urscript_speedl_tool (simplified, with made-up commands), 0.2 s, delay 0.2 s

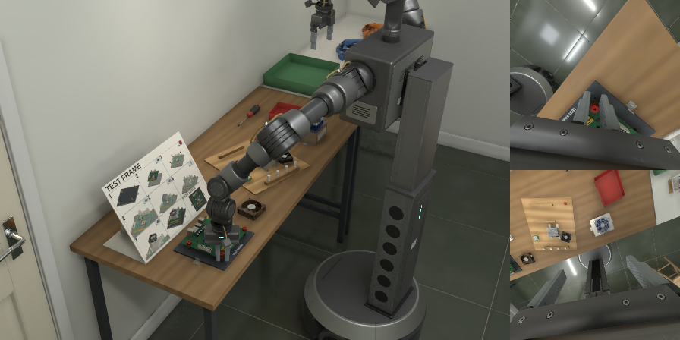R 272 910 2244, 0 100 0, 60 0 80, 110. L -98 1354 1470, 0 100 0, -100 0 0, 18. Base. Camera 1400, 0 56 83, 100 -1 0

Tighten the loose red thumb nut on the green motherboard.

right: speedl(in_tool([0.000, 0.000, 0.000, 0.00, 0.00, 0.00]), a=5)
right: rq_move(0)
left: speedl(in_tool([0.002, 0.034, 0.003, 0.00, 0.00, 0.00]), a=5)
left: rq_move(213)
set_base([0.000, 0.000, 0.00])
